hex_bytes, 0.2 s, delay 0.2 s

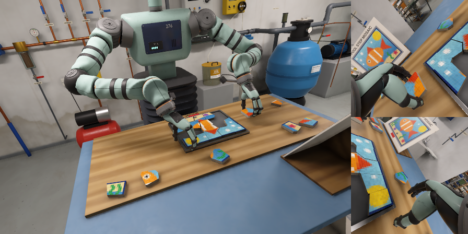R -9 369 496, 0 100 0, 74 -1 -67, 64, tips 12 1 105, 18 78 106, 4 78 105. L 269 368 668, 1 100 1, -40 0 92, 49, tips 12 -7 104, 18 -69 105, 3 -67 105. Base. Camera 434, -5 48 88, 99 10 0

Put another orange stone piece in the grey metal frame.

6BF7B17FB7F37F962A3458008008008008008008008008009F87837FC80180CC1E943800800800800800800800800800800800800
